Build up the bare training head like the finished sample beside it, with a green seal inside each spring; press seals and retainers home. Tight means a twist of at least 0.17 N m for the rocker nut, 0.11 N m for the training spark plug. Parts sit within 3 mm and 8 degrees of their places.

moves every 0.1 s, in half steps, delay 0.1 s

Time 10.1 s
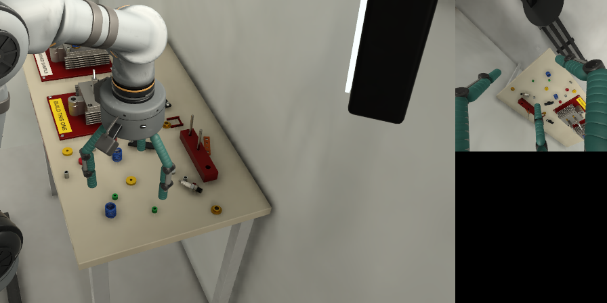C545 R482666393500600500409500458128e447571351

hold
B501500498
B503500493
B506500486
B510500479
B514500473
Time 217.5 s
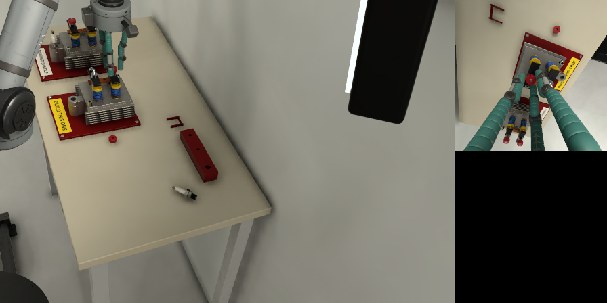C545 R450702524500600500498500400029e430609473

R500500500500500500488
R502500499500502500500
hold
hold
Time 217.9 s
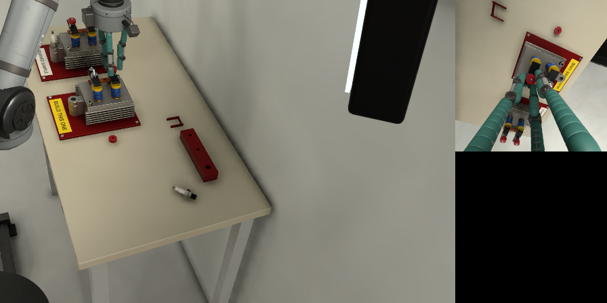C545 R450702524500600500499500400022e430609473

hold
hold
R500500500500508500495
R500500500500544500500
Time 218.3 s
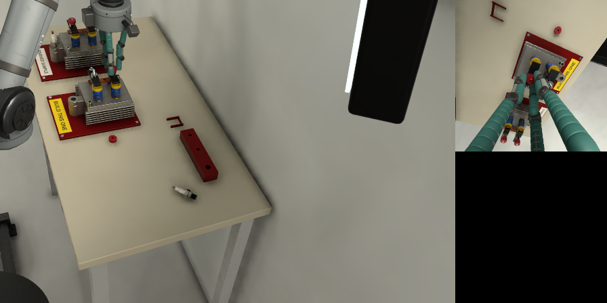C545 R450702524500600500499500400021e430609473

R500502500500582500500
R500502500500602500500
R500502500500606500500
R500502500500608500500
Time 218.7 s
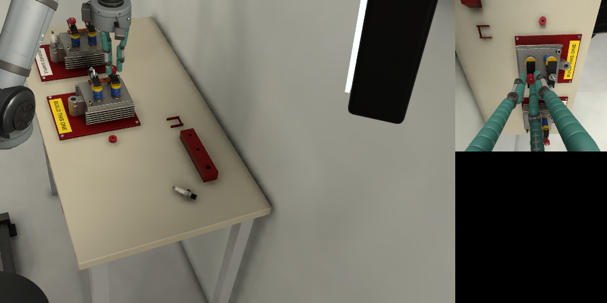C545 R450702524500600500442500418021e430609473

R500502500500606500500
R500502500500606500500
R500502500500608500500
R500502500500606500500
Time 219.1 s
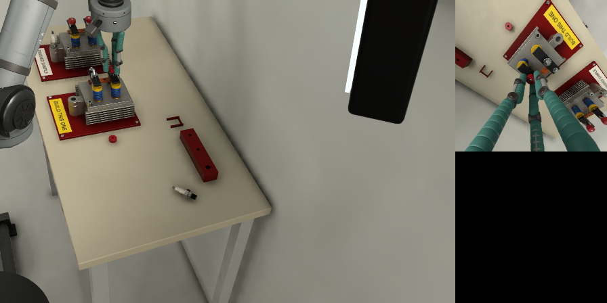C545 R450703525500600500401500484021e430608473

R500502500500606500500
R500502500500606500500
R500502500500608500500
R500502500500608500500e502504499
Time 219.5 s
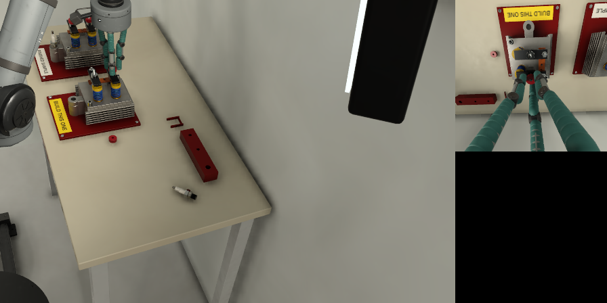C545 R451703524500600500419500558021e430608474

R500502500500606500500
R500502500500606500500
R500502500500606500500
R500502500500608500500
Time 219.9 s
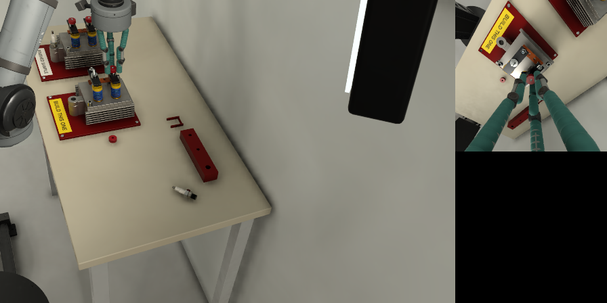C545 R451703524500600499475501597021e430608474

R498502501500608500500
R498502501500606500500
R498502501500606500500
R500502500500608500500
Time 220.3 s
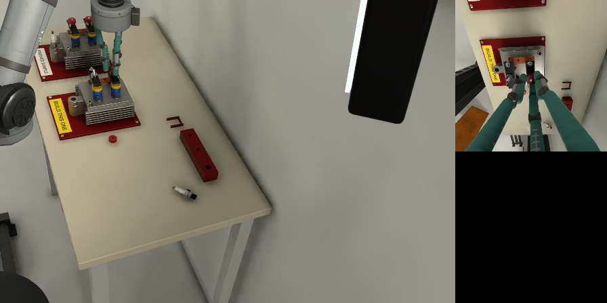C545 R451703524500600499559501581021e430607474

R500502500500608500500
R500502500500606500500
R501502502500606500500e501504497
R501502502500606500500
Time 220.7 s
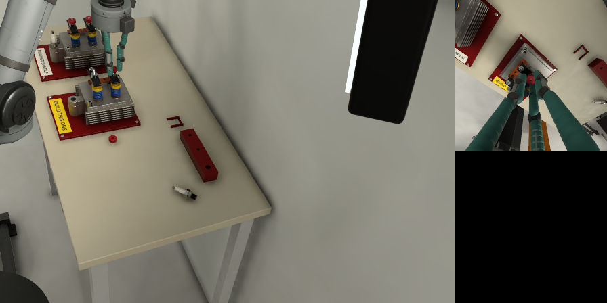C545 R450703524500600499599500514021e430607474

R501502502500600500500
R501502502500562500500
R501502502500522500500
hold
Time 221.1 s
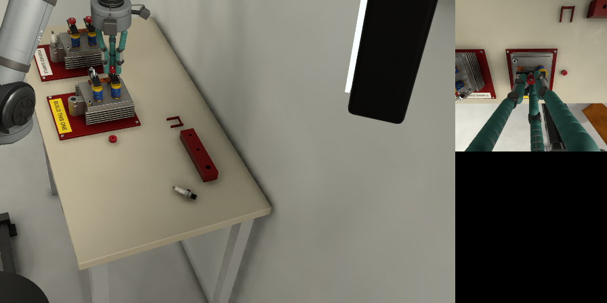C545 R450703524500600500591500458021e429607474

hold
R501502502500500500510
R501502502500500500508
hold
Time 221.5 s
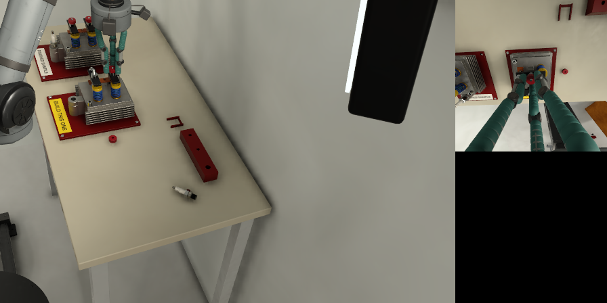C545 R450703524500600500590500457023e429607474

hold
R500498500500476500500
R500500500500434500500
R500500500500404500500
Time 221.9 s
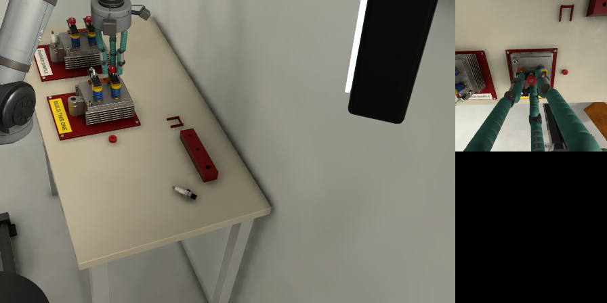C545 R450703525500600499595500470029e430607474

R500500500500394500500
R500500500500394500500
R500500500500394500500
R500500500500392500500
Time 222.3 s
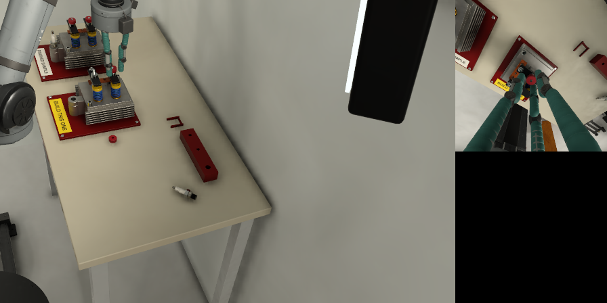C545 R450703525500600499589500545029e430607474

R499500498500394500500
R499500498500394500500
R500500500501394502500
R500500500501394502500
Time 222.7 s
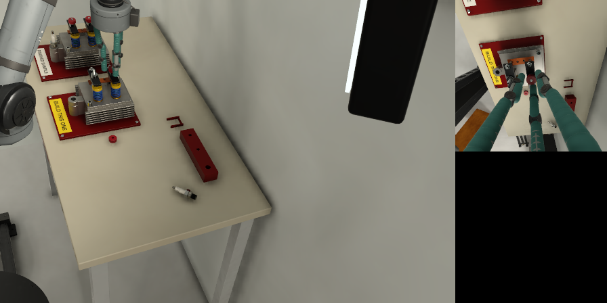C545 R450703524500600499540501592029e429607474

R502500499500394500500
R500500500500394500500
R500500500500394500500
R500500500500394500500
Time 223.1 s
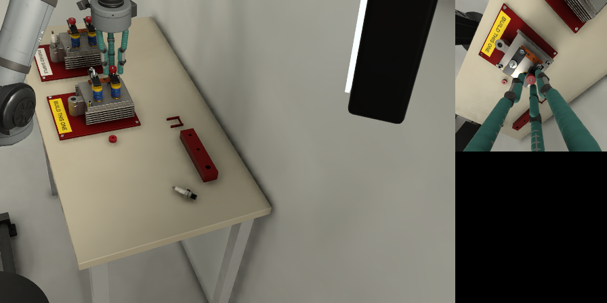C545 R450703524500600499454500589029e430608474

R500500500500392500500
R498500501500392500500e503508497
R498500501500394500500
R502500499500394500500
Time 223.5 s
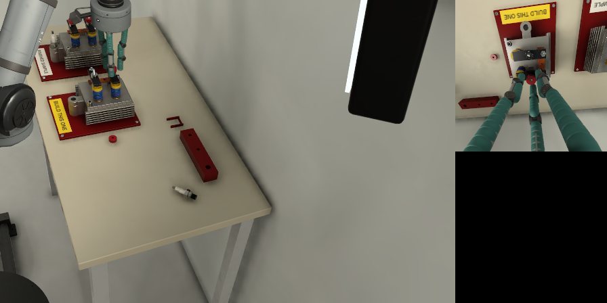C545 R450703525500600500404500529029e430608473

R503500501500394500500
R500500500500394500500
R500500500500394500500
R500500500500392500500
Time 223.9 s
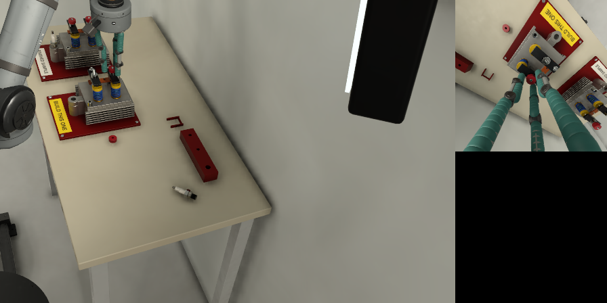C545 R450703524500600500412500453029e430608473

R500500500500394500500
R500500500500394500500
R500500500500394500500
R500500500500416500500
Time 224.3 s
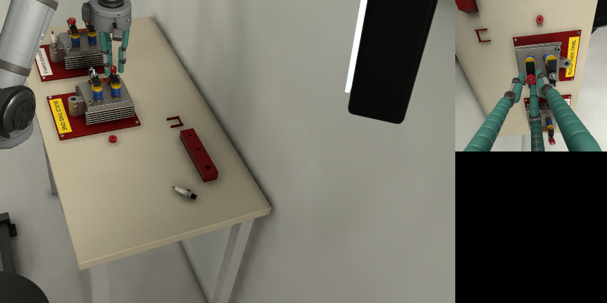C545 R451703524500600500471500404029e430608473

R500500500499458498500
hold
hold
R500500500500502500482
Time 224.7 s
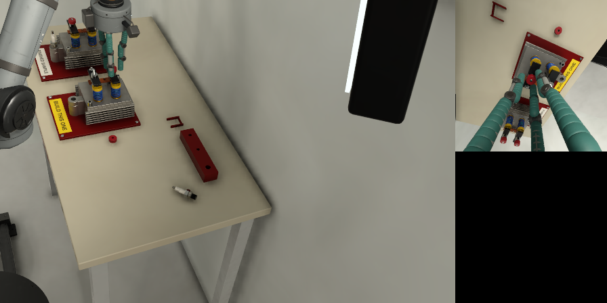C545 R451703524500600500499500400029e430608473

hold
hold
hold
hold
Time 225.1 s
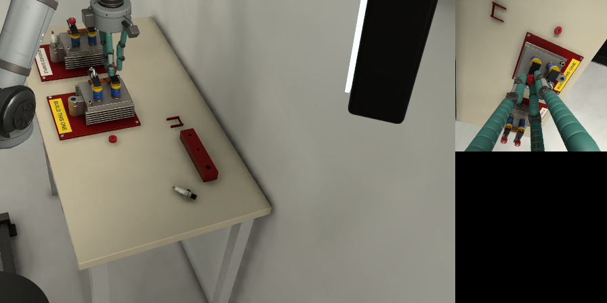C545 R451703524500600500499500400022e430608473

hold
hold
hold
R498500501500522500500
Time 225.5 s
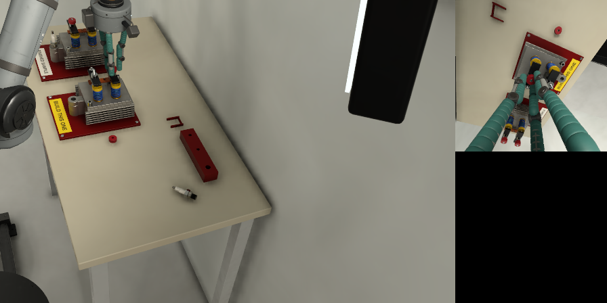C545 R451703524500600500499500400021e430608473

R498500501500564500500
R498500501500594500500
R498500501500604500500
R498500501500604500500
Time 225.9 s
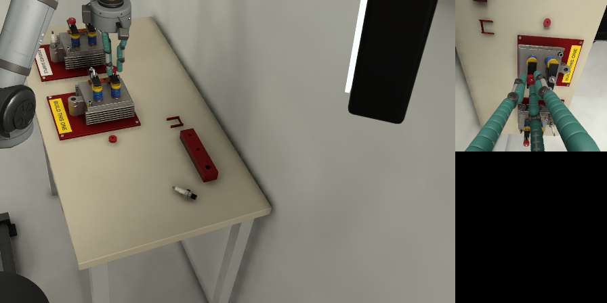C545 R451703524500600500459500409021e430608473

R498500501500604500500e502508495
R498500501500606500500
R498500501501606502500
R498500501501606502500
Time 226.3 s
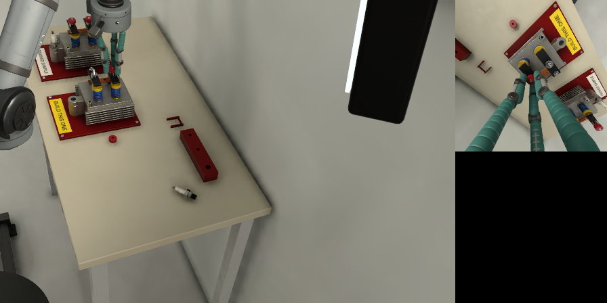C545 R451703524500600499404500473021e430609473

R498500501500604500500
R501500502500604500500
R501500502500606500500
R501500502500606500500
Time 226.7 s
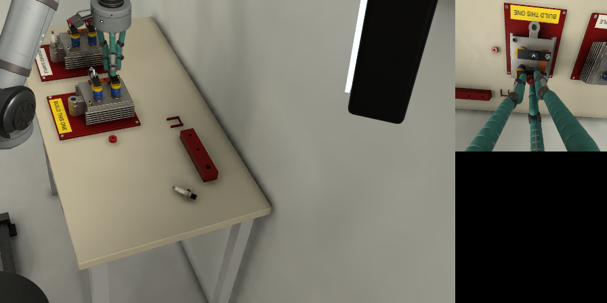C545 R450703524500600499412500548021e430609474

R501502502500606500500
R501502502500604500500
R501502502500604500500
R501502502500606500500
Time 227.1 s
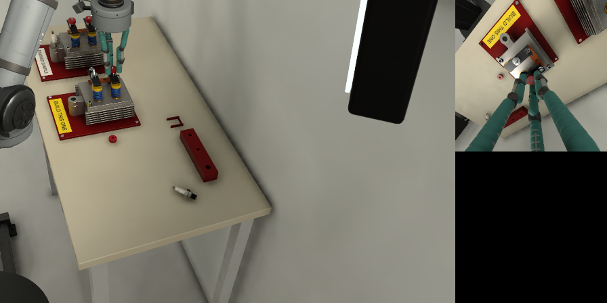C545 R450703524500600499462500592021e430608474

R501502502500606500500
R500502500500606500500
R500502500500606500500
R500502500500604500500
